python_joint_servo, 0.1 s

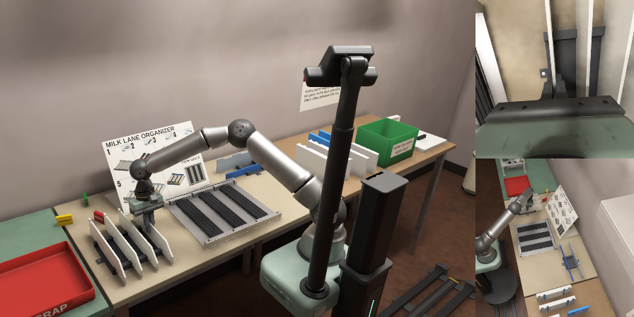R joints -19 56 42 74 -27 70 -120, 470 422 53, -19 0 -98, 0 100 0, 4. Torso joints 511. Base. Camera -599 903 917, 70 -56 -45, -61 -79 5
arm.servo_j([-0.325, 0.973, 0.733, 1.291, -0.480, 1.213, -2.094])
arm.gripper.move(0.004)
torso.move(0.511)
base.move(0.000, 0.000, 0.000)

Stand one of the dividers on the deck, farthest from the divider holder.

arm.gripper.move(0.000)
